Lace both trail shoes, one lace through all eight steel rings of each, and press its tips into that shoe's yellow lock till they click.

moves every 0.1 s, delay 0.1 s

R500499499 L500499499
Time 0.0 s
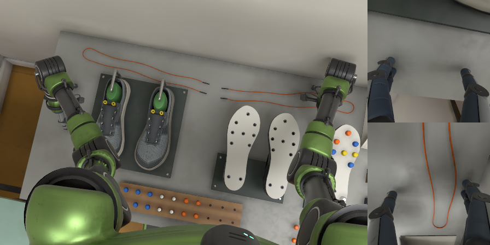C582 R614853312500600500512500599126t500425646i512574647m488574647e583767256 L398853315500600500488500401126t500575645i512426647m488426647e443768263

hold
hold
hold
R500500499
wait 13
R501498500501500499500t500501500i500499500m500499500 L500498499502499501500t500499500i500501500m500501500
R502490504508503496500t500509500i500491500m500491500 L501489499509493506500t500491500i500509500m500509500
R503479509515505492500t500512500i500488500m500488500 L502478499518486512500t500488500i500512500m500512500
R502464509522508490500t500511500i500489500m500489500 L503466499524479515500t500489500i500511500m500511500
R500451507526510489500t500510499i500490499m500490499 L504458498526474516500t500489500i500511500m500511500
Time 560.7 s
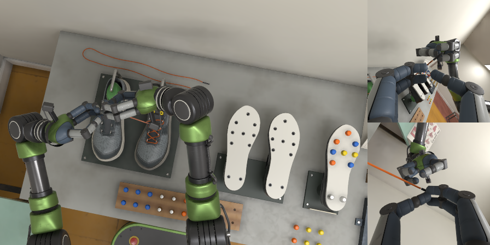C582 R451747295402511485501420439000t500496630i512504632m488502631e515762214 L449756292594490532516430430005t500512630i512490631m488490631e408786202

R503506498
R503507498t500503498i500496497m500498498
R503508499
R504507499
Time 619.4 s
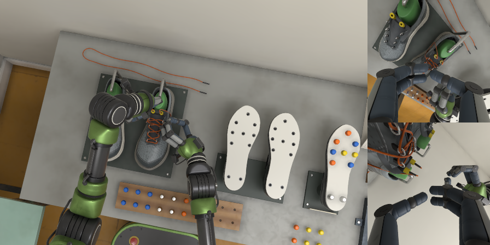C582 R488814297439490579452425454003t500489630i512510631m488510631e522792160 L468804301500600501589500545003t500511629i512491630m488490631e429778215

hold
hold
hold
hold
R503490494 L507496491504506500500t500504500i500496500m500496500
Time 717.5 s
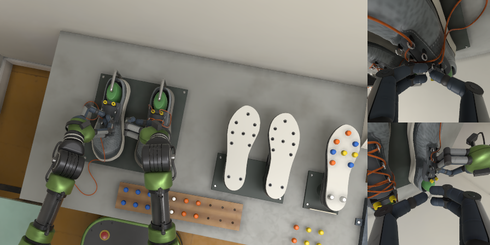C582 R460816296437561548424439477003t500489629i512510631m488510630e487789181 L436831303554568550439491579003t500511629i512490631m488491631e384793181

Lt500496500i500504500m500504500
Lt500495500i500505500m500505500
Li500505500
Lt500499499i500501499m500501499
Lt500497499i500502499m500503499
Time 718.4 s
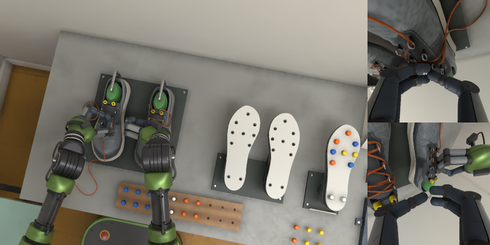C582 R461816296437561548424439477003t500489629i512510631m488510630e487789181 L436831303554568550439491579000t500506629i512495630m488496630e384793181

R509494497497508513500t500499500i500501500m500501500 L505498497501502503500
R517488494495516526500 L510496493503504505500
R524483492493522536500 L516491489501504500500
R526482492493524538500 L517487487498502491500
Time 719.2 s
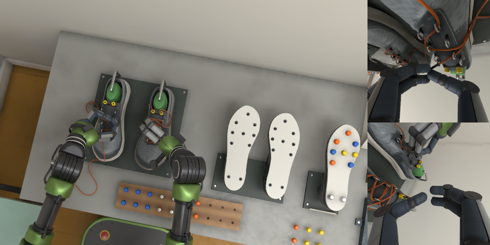C582 R473806293434523571480403513005t500489629i512510631m488511630e492791172 L444824298570556544442510581000t500506629i512495630m488496630e383793179

R516477491487519539500 L506466497489501469500
R513476490485517540500 L504462498488502469500
R510473489484514540500 L501456501488504470500
R506472488482511541500 L499450503487506471500
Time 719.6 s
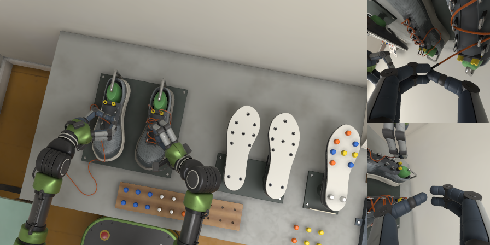C582 R478797291444508582530409529005t500489629i512510631m488511630e493792167 L446811298587532536452541578000t500506629i512495631m488496630e383793180

R501470488481506541500 L497443504487510474500
R498468488479503541500 L498438503488514478500
R494467488479499540500 L504434501490518485500
R492467488478497540500 L511433498493521492500
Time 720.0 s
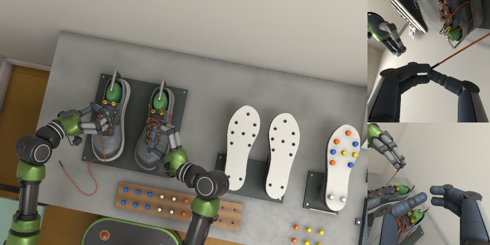C582 R478786287447503585569443545005t500489629i512510631m488511630e494792167 L446791299597511520477561576000t500506629i512495630m488496630e383792191

R490467487479495541500 L516433495495522498500
R490467486479494541500 L518433493496522500500
R489467486479494541500 L519434492496521501500
R489466486479494541500 L519437492496518501500
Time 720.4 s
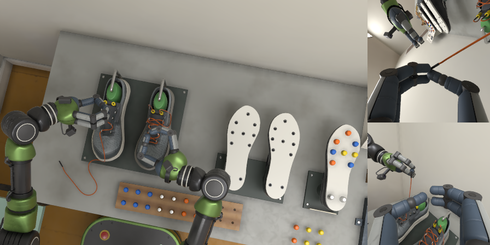C582 R475775282442499581581495558005t500489629i512510631m488511630e494792167 L452768297599510495498566575000t500506629i512495630m488496630e385786208

R489466486478494541500 L517443493497514501500
R488466487478495541500 L514449494498510500500
R485466490478495540500 L512458495499507500500
R481467496480495539500 L509468495
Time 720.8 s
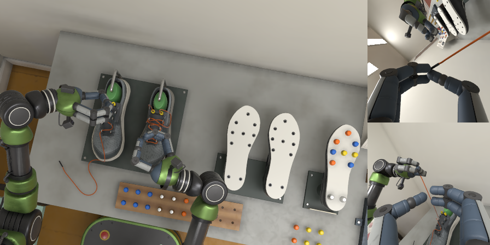C582 R471763278439492579567547557005t500489629i512510631m488511630e492793163 L457750295598510480508568572000t500506629i512495630m488496630e389779221

R476472510485496530500 L504483497
R471479524490498520500 L500496499
R472486531 L499503500
R476492528 L499503500
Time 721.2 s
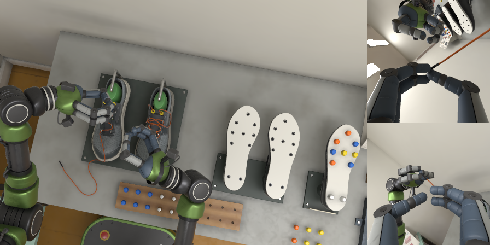C582 R462755284439487578549572549005t500489629i512510631m488511630e491792166 L458746294597510479509569572000t500506629i512495630m488496630e390778223

R485496518500500501500
hold
hold
hold
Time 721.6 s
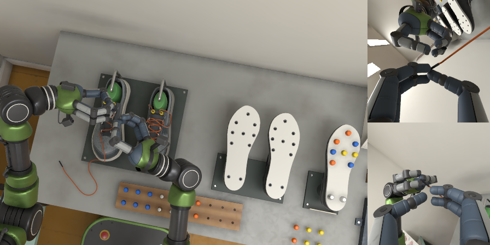C582 R458754289439487578548573549005t500489629i512510631m488511630e491792170 L458747294597510479509569572000t500506629i512495630m488496630e390778223

hold
hold
hold
hold
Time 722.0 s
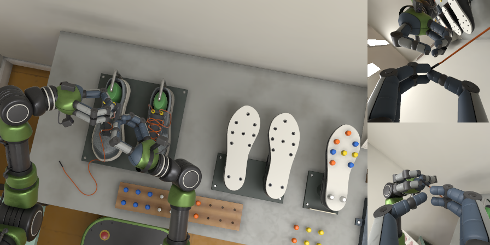C582 R458755289439487578548573549005t500489629i512510631m488511630e491792170 L458747294597510479509569572000t500506629i512495630m488496630e390778223

hold
hold
hold
hold
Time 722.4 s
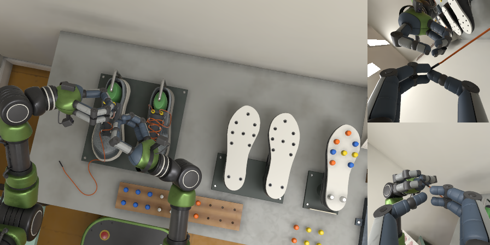C582 R458754289439487578548573549005t500489629i512510631m488511630e491792170 L458747294597510479509569572000t500506629i512495630m488496630e390778223

hold
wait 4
R499499501503493498500
R499499504505485497500
R499498506507480496500
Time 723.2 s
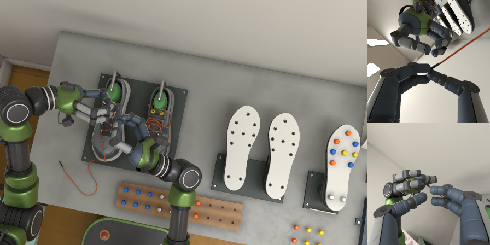C582 R458754289436486576547571552005t500489629i512510631m488511630e492791174 L458747294597510479509568572000t500506629i512495630m488496630e390778223

R499499507507478495500
R499498507507478495500
R498498507506479495500
R493497507505484496500
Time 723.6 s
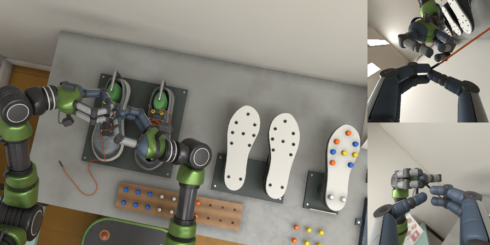C582 R457754292419484556534564568005t500489629i512510631m488511630e495785190 L458747295597510479509569572000t500506629i512495630m488496630e390778223

R490496506503490497500
R490497504
hold
hold
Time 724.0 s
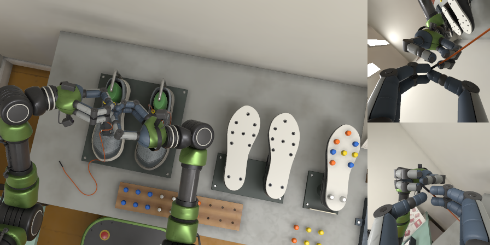C582 R454754294412485545528561574005t500489629i512510631m488511630e496782196 L458747294597510479509569572000t500506629i512495630m488496630e390778223

R500499499t500504500i500495500m500496500
Rt500505500m500495500
Ri500495500
Rt500505500i500494500m500495500
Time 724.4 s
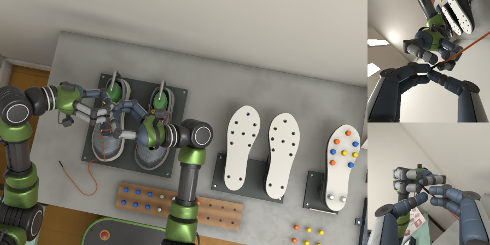C582 R454754294412485545528561574000t500492629i512507631m488507630e496782196 L458747294597510479509569572000t500506629i512495631m488496630e390778223

Rt500505500i500497499m500495500
Rt500499500i500500499m500495500
Rt500501499i500498498m500499499
Rt500503498i500495498m500498499
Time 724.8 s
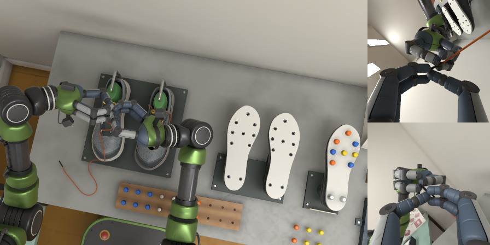C582 R454754294412485545528561574000t500494630i512506631m488503631e496782196 L458747294597510479509569572000t500506629i512495631m488496630e390778223

Rt500505497m500498498
Ri500495498
Rt500504498
hold
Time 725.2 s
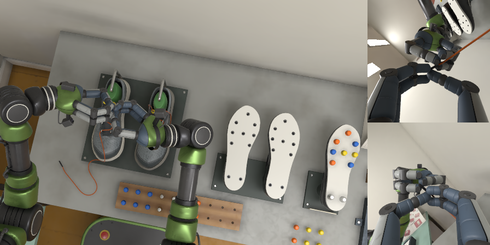C582 R454754294412485545528561574000t500495629i512504632m488503630e496782196 L458747294597510479509569572000t500506629i512495631m488496630e390778223

hold
hold
hold
hold
